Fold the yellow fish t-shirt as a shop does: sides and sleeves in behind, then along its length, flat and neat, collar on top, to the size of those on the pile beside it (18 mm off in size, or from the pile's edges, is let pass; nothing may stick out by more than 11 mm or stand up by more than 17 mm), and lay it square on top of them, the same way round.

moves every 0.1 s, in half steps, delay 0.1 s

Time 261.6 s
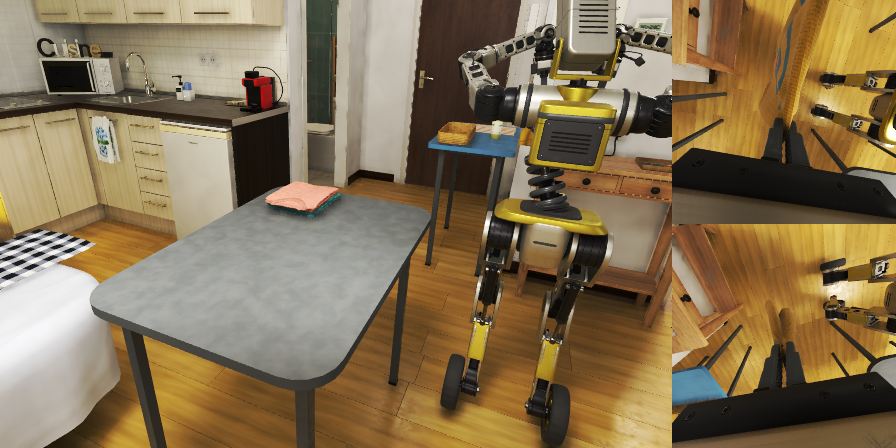C524 R736543632492600504458500409007e771503564 L697543651517598491457499410006e621517642

B448500500
B442500500
B438500500
B434500499
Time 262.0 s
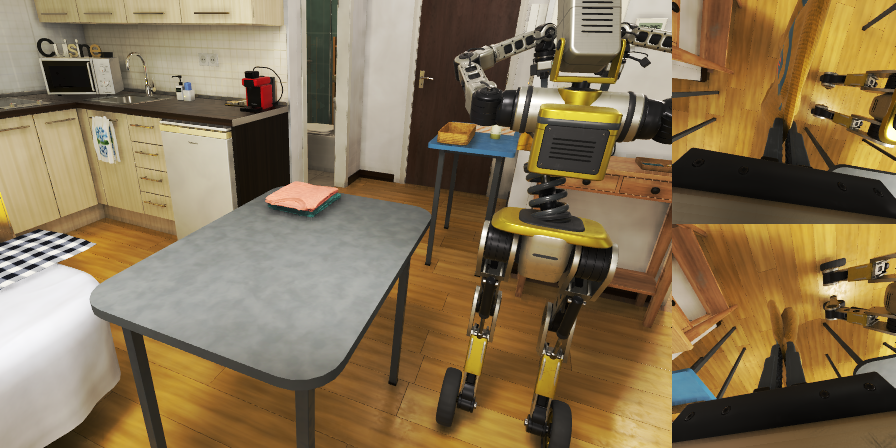C524 R726543611492600504458500409007e761503542 L688543629517598492457500410006e611517620

B432500499
B431500500
B432500500
B434500500
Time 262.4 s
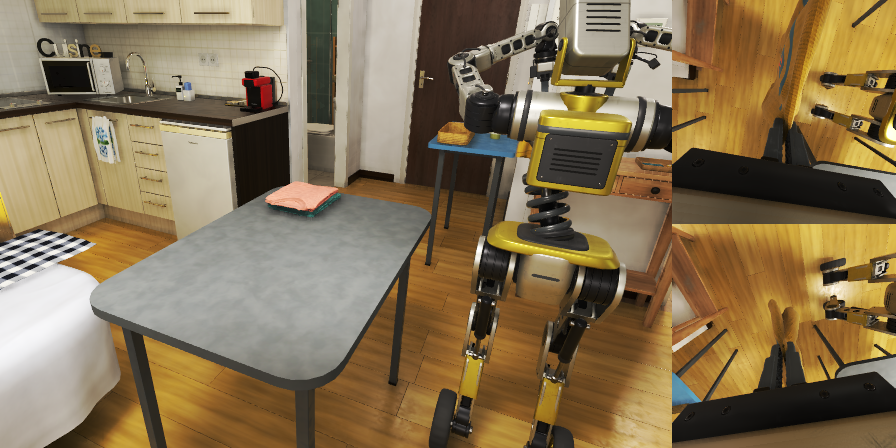C524 R714543583492600504458500409007e748503514 L675543602517598492457500410006e598517593

B437500500
B441500500
B447500500
B454500500
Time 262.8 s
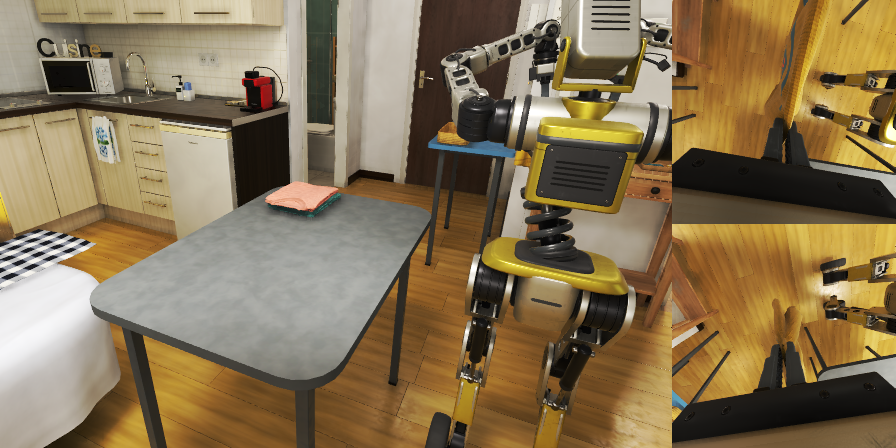C524 R702543558492600504458500409007e737503491 L664543577517598492457500410006e588517569

B461500500
B469500500
B478500500
B488500500
